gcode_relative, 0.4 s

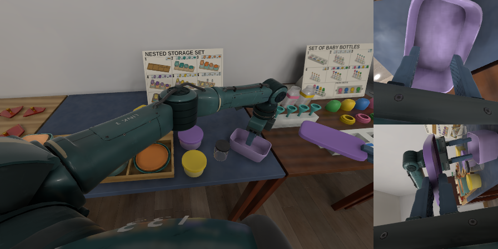R 538 -314 176, 26 97 1, 0 1 -100, 10. L 571 -38 72, 0 0 -100, 97 -24 0, 44. Base. Head 24 43. Camera 105 34 517, 67 30 -68, 41 -91 0

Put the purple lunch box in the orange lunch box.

T1 G91 G1 X0.0 Y0.0 Z0.0 A0.0 B0.0 C0.0 S0.0
T2 G91 G1 X0.3 Y0.1 Z-20.5 A0.2 B0.1 C0.0 S73.4
